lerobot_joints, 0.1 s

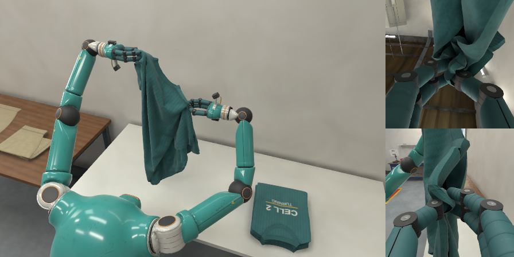R joints 83 58 -11 75 136 -76 53, 488 -149 624, 4 100 -4, 100 -4 3, 0, tips 0 -6 145, 12 4 147, -12 4 147. L joints 129 46 -47 30 -22 81 49, 459 53 835, -9 -99 7, 100 -9 0, 0, tips 0 5 147, 12 -6 147, -12 -5 148. Torso joints 479. Base. Camera -549 -499 1319, 76 24 -60, 32 -95 2
{"right_j1.pos": 82.9, "right_j2.pos": 57.5, "right_j3.pos": -11.4, "right_j4.pos": 74.8, "right_j5.pos": 135.8, "right_j6.pos": -76.3, "right_j7.pos": 53.5, "right_grip.pos": 0, "right_thumb_x.pos": 0.0, "right_thumb_y.pos": -5.5, "right_thumb_z.pos": 145.4, "right_index_x.pos": 11.5, "right_index_y.pos": 3.8, "right_index_z.pos": 146.7, "right_middle_x.pos": -11.5, "right_middle_y.pos": 4.2, "right_middle_z.pos": 146.9, "left_j1.pos": 129.3, "left_j2.pos": 46.4, "left_j3.pos": -46.7, "left_j4.pos": 30.1, "left_j5.pos": -22.0, "left_j6.pos": 81.3, "left_j7.pos": 49.3, "left_grip.pos": 0, "left_thumb_x.pos": 0.0, "left_thumb_y.pos": 5.2, "left_thumb_z.pos": 146.9, "left_index_x.pos": 11.5, "left_index_y.pos": -6.3, "left_index_z.pos": 147.4, "left_middle_x.pos": -11.5, "left_middle_y.pos": -5.4, "left_middle_z.pos": 147.9, "t1.pos": 479.0, "forward.pos": 0.0, "left.pos": 0.0, "turn_left.pos": 0.0}

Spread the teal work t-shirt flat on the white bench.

{"right_j1.pos": 82.9, "right_j2.pos": 57.5, "right_j3.pos": -11.4, "right_j4.pos": 74.8, "right_j5.pos": 135.8, "right_j6.pos": -76.3, "right_j7.pos": 53.5, "right_grip.pos": 0, "right_thumb_x.pos": 0.0, "right_thumb_y.pos": 15.5, "right_thumb_z.pos": 131.9, "right_index_x.pos": 11.5, "right_index_y.pos": -11.2, "right_index_z.pos": 137.2, "right_middle_x.pos": -11.5, "right_middle_y.pos": -11.8, "right_middle_z.pos": 137.4, "left_j1.pos": 129.3, "left_j2.pos": 46.4, "left_j3.pos": -46.6, "left_j4.pos": 30.1, "left_j5.pos": -22.0, "left_j6.pos": 81.3, "left_j7.pos": 49.3, "left_grip.pos": 0, "left_thumb_x.pos": 0.0, "left_thumb_y.pos": -13.7, "left_thumb_z.pos": 137.2, "left_index_x.pos": 11.5, "left_index_y.pos": 7.4, "left_index_z.pos": 140.8, "left_middle_x.pos": -11.5, "left_middle_y.pos": 10.2, "left_middle_z.pos": 140.9, "t1.pos": 479.1, "forward.pos": 0.0, "left.pos": -0.2, "turn_left.pos": 0.0}
